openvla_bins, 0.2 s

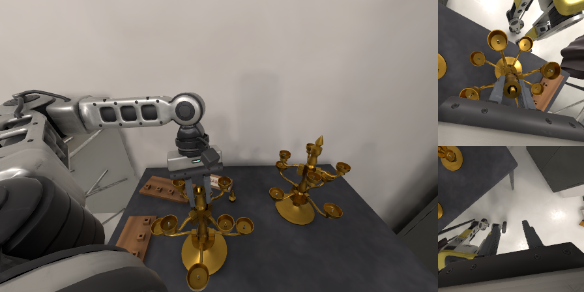R 418 198 43, 7 72 69, 93 20 -31, 47. L -45 124 395, 7 94 32, -96 15 -23, 26. Base. Head 42 33. Camera 558, 0 -84 -54

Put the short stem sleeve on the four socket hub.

128 128 128 128 128 128 110 128 128 128 128 128 128 88 128 128 128 128 128
